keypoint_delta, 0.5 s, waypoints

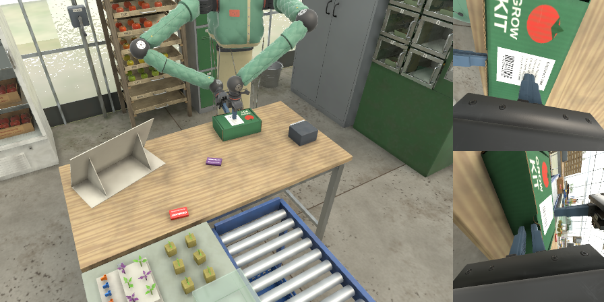R 6 1074 1680, 34 42 -84, 16 -91 -39, 13. L 43 1030 1575, -1 100 2, 37 3 -93, 0. Base. Camera 1135, 0 63 78, 100 0 0

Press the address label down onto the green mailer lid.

R500500500 L494517487500500500500500500 B500500500
